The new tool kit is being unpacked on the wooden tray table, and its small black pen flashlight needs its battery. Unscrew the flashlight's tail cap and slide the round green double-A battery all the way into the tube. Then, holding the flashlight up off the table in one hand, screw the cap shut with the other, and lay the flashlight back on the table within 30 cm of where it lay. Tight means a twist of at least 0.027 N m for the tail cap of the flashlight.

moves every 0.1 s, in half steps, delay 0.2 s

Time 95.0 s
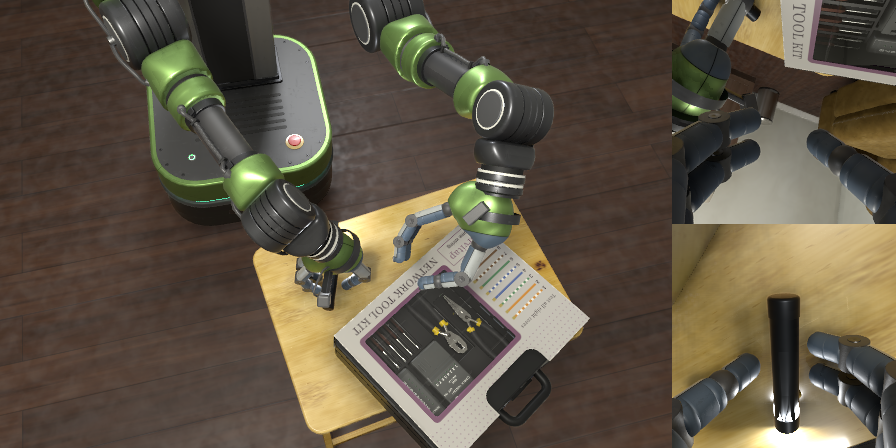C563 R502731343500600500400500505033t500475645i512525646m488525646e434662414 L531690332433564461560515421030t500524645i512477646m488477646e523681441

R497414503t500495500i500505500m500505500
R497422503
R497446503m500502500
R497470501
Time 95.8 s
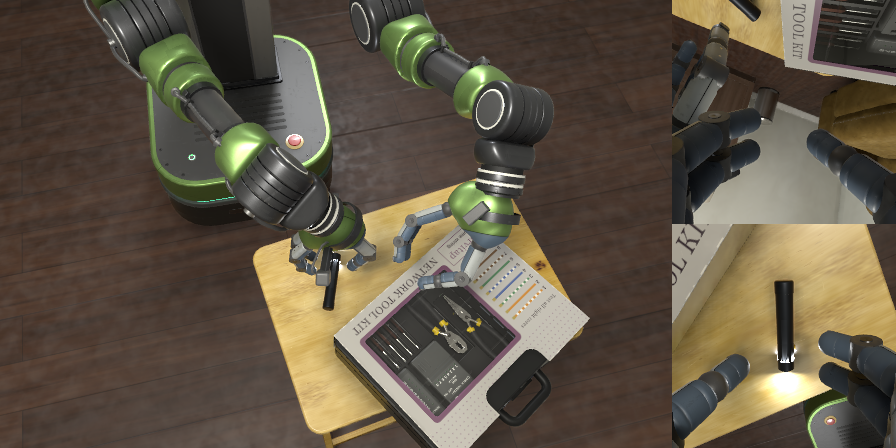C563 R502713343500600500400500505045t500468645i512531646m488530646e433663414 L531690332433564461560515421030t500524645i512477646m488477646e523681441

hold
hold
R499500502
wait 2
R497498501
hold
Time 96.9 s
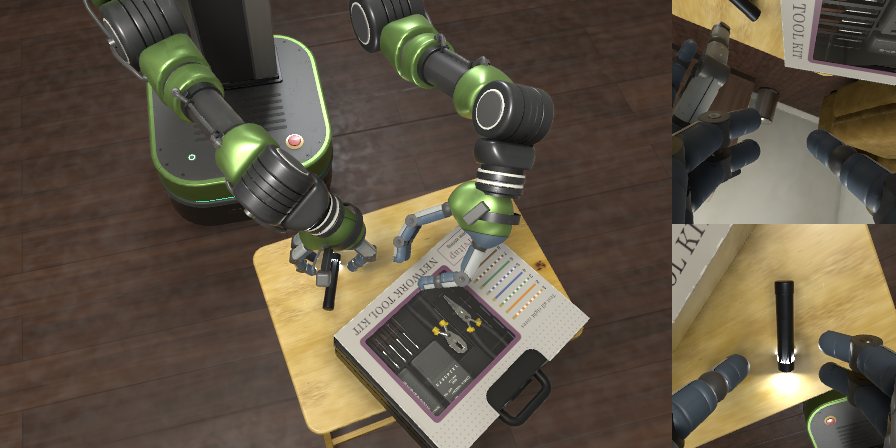C563 R502713343500600500400500505045t500468645i512531646m488530646e433663414 L531690332433564461560515421030t500524645i512477646m488477646e523681441

hold
hold
hold
hold
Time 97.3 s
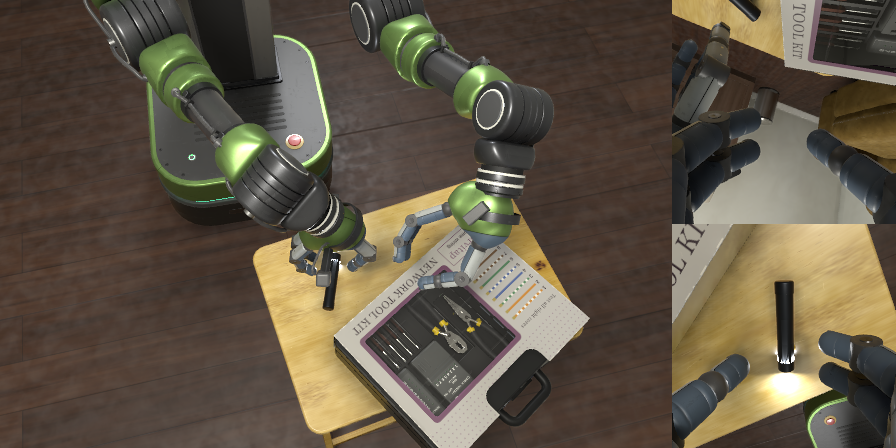C563 R502713343500600500400500505045t500468645i512531646m488530646e433663414 L531690332433564461560515421030t500524645i512477646m488477646e523681441

done
